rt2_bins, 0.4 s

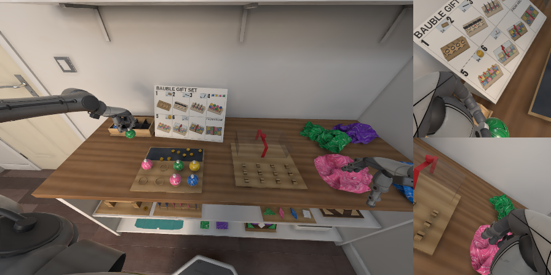R 478 -400 959, 0 0 -100, 100 0 0, 104, tips 9 -10 133, 25 112 135, 6 113 135, -11 113 131. L 572 542 929, -1 -2 -100, -91 40 0, 1, tips 18 -39 122, 19 -63 124, 7 -49 68, -11 -47 60. Base. Head 14 42. Camera 135 21 1373, 72 18 -67, 24 -97 0

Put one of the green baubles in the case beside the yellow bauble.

0 128 128 128 128 128 128 0 128 128 128 128 128 128 128 128 128 128 128 128 169 164 127 128 129 188 255 128 128 128 128 128 128 128 128 128 128 128 128 128 128 128 128 128
